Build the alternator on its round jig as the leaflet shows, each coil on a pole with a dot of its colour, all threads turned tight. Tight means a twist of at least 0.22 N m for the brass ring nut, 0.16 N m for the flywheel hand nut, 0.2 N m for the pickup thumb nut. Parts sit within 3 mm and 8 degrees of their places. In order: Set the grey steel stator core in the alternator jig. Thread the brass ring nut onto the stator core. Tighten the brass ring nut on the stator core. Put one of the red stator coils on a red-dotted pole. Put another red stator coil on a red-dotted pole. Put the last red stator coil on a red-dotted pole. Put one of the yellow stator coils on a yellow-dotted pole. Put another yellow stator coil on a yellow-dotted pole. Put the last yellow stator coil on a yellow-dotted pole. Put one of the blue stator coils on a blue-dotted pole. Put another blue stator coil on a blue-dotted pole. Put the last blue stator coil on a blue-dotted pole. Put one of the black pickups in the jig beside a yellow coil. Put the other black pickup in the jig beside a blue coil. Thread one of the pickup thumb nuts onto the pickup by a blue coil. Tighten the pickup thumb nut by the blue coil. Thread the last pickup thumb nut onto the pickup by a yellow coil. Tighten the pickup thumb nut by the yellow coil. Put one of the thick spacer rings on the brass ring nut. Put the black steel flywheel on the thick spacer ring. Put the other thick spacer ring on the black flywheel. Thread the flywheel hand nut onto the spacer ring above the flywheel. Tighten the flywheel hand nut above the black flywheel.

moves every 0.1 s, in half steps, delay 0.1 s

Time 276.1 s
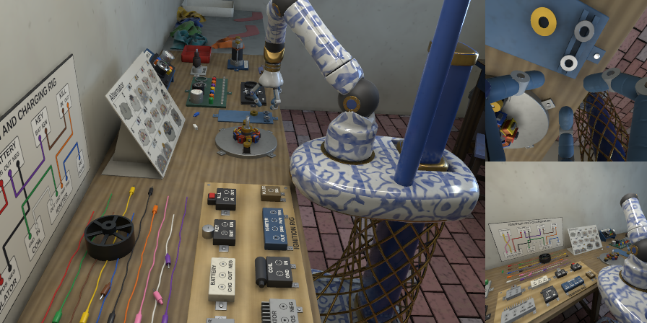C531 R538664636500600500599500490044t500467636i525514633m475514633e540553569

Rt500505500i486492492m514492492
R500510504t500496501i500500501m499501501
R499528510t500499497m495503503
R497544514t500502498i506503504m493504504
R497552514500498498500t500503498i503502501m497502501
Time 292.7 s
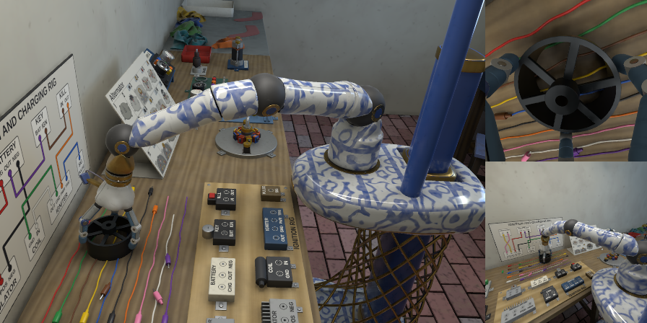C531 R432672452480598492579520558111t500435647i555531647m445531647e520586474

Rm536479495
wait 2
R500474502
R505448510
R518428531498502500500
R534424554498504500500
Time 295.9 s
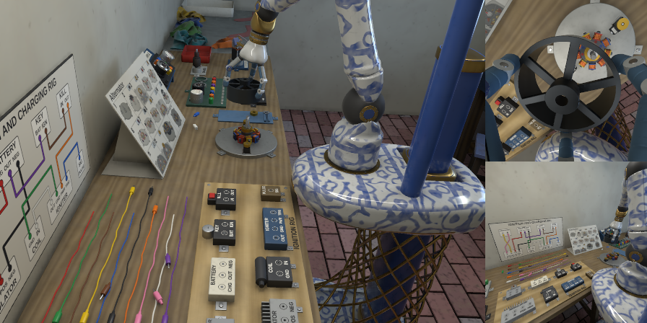C531 R514624585479598499595521522110t500436647i555531647m446531647e567527522

R514596523502506500500
R504604504
R500590500502504500500
R500572498
R500554496
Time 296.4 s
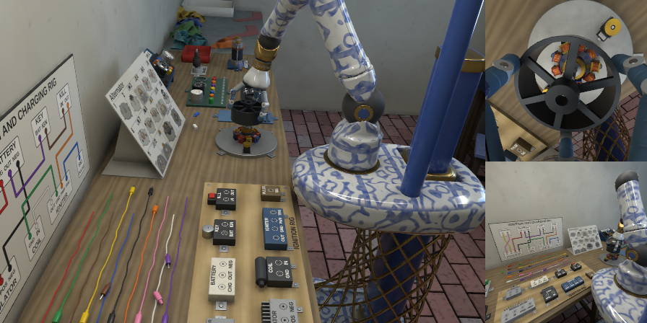C531 R517649591479598500596520518110t500436647i555531647m446531647e552534531

R502528498i464476494m535478495
hold
hold
R500494498
hold
hold
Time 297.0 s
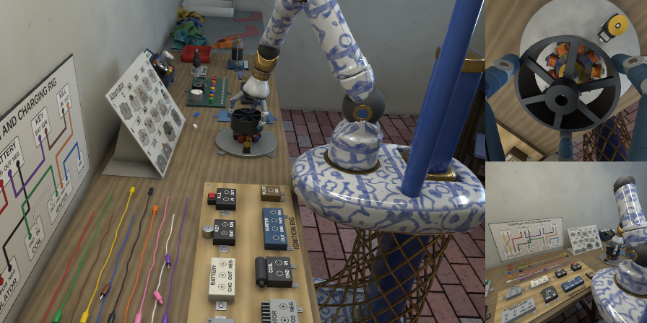C531 R517655591479598501596520518110t500436647i555530647m446531647e548537534

R500494498
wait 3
R502494502
R502494504502500498500
R502498504
R502502502
R502506502
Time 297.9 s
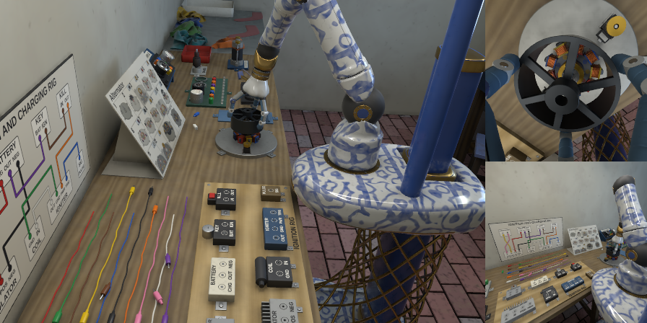C531 R517655591480598501596519518110t500436647i555530647m446531647e548537533

R502506500
R500506500
R500506500
R500506500
R500506498
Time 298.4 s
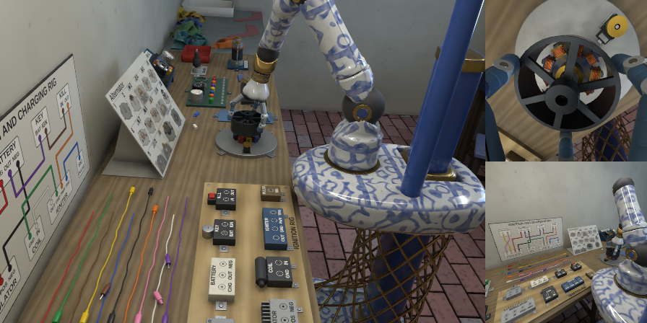C531 R517657592480598501596519518110t500436647i555530647m446531647e546538535

R500506498
R500506500
R500508500
R500506500
R502506500
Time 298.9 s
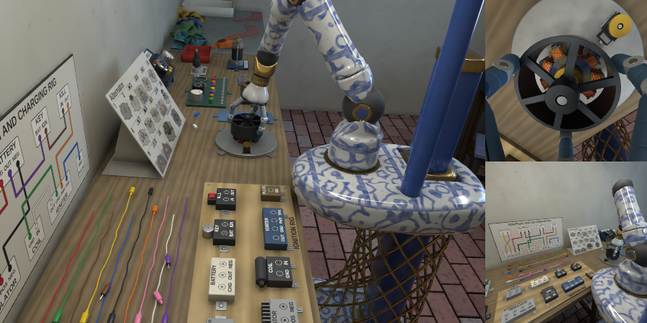C531 R517661591480598501596519518110t500436647i555530647m446531647e545539536

R502506500
R500508500
R500506500
R500506500
R500506500
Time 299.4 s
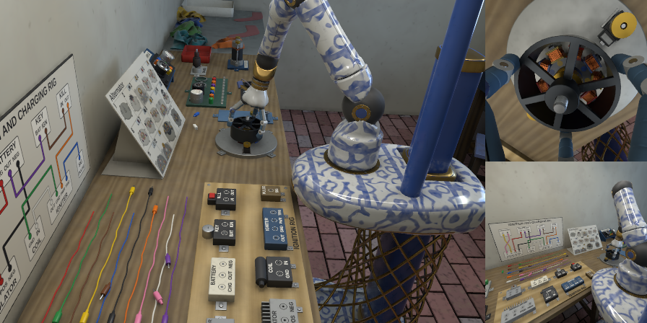C531 R517664591480598501596519518110t500436647i555530647m446531647e544541538

R500504500
hold
hold
R500496500
Ri465476494m535477495
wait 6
R500500500t500519500i475482498m525484498
Rt500505501i493495501m507495501
R500502498t500499500i501500500m499500500
Rt500499500i501501500m499501500
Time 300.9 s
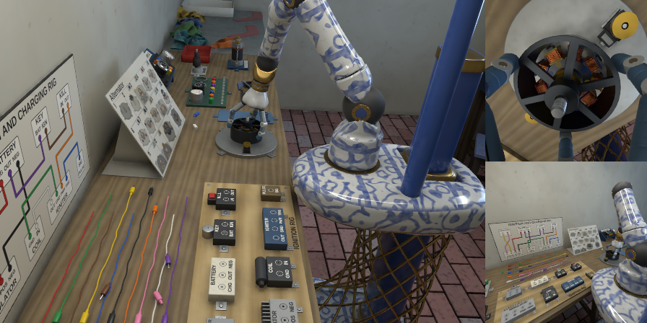C531 R517665592480598502596519518113t500434647i556531647m445531647e543541539

Rt500499500i501501500m499501500
Rt500498500i501501500m498501500
Rt500494500i505503500m494503500
Rt500494500i507505500m493504500
Ri505504500m495503500
Ri502502500
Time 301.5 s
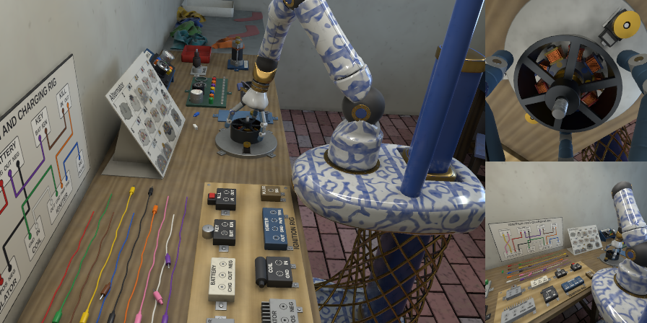C531 R517665591480598501596519518128t500427647i563535647m438535647e543542538

hold
Rt500501500
hold
R500496500
R500488500
R500472500
R500454500
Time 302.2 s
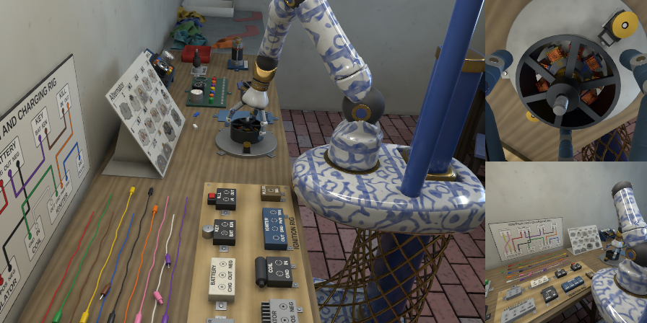C531 R517663591480598501596519519130t500427647i564536647m437536647e544541538

R500438500
R502434500
R502458500
R500486500
hold
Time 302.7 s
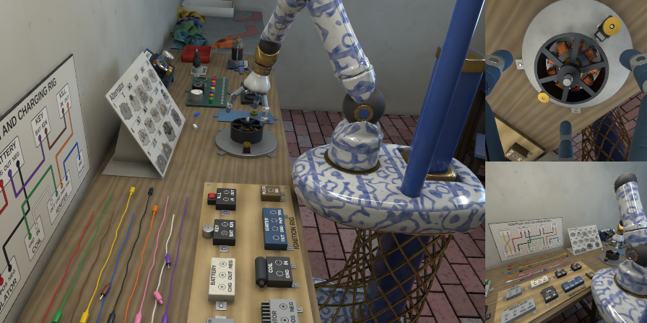C531 R517650591480598502596519518130t500427647i564536647m437536647e550535532

hold
hold
R502498502m499501500
R507494520500502498500t500506500i495498500m504498500
R515492543500508498500t500511500i490495500m509495500
R523498573498518496500t500511499i490495499m509495499
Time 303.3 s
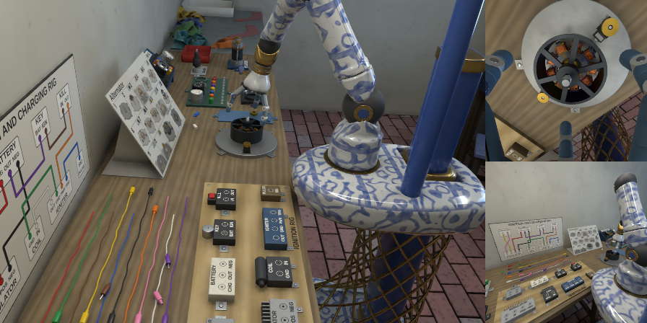C531 R518650593481598502597519518128t500428647i563536647m437536647e550536532

R531508592495526492500t500507499i490494499m509495499
R536516608495532488500t500504500i490494500m510495500
R538518614495538488500t500504500i489493500m511494500
R541518617495542488500t500506500i489493500m511494500
R543520619497542486500t500508500i489494497m510494499
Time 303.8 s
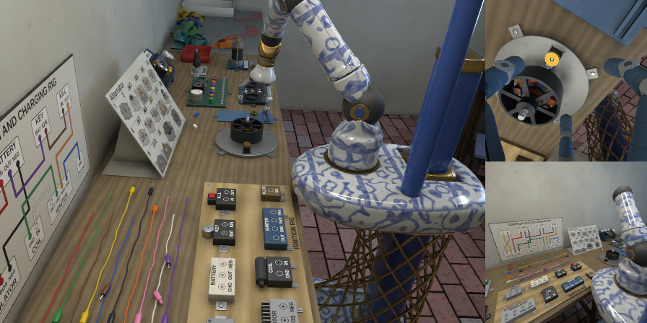C531 R527652617489599501599511493096t500441647i546527646m453527647e541547547

R538526610499538488500t500508500i489494493m510494494
R533530598501534490500t500508500i489494488m510494490
R526538576502526494500t500508500i489494490m511494488
R516544551502516496500t500511494i492495493m510494491
R508528525502508498500t500512490i497498497m504498495
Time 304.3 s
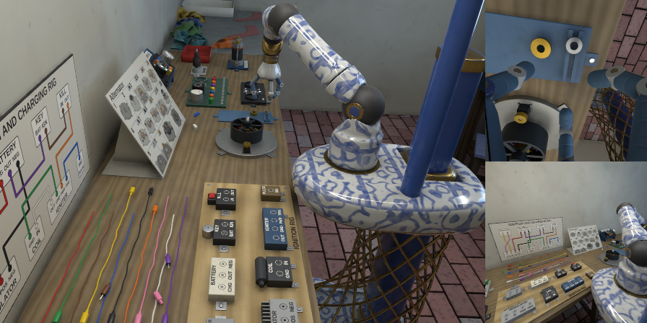C531 R537660644499600500592501461061t500453647i529517635m469517637e537567568

R503510508t500512488i498499499m503499499
Rt500511491i498499500m502499500
Rt500506499i496498499m504498499
Rt500504502i489494495m511493495
Rt500495502i500500499m501500500
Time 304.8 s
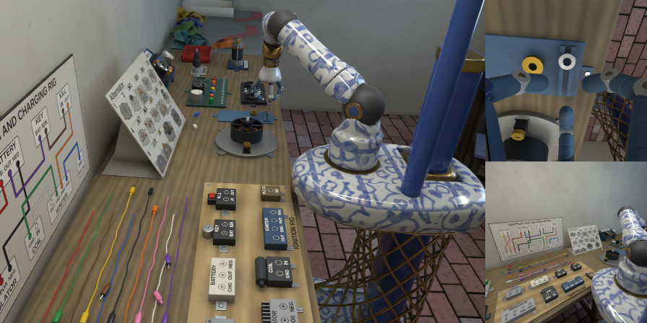C531 R538664647500600500590500457040t500471634i523514633m476514633e538571571

Rt500500497i503502501m498501501
R500512506t500505496i503502502m498501502
R499532514t500504497i503501501m497501501
R499548518
R499552516
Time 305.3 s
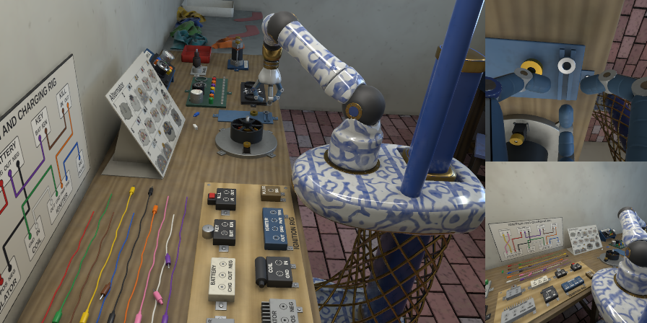C531 R538667649500600500590500457035t500473633i522513632m478512632e538574573

R501546510
R500536504
R498522500
hold
hold
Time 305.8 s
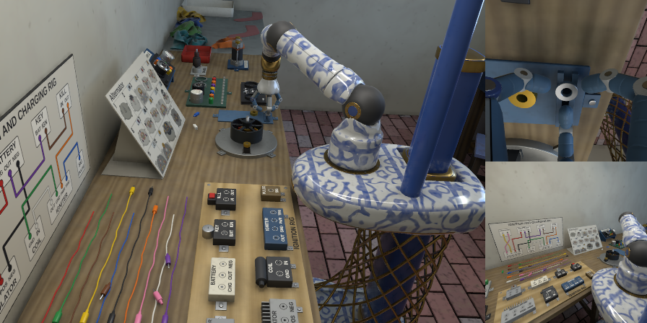C531 R538678651500600500590500457038t500473632i524513632m476513633e538581576

hold
Rt500504500i497499500m504498500
Rt500510500i492496500m508496500
Rt500512500i490495500m511494500
Rt500501500i498499500m502499499
Rt500500499i497498498m503498498
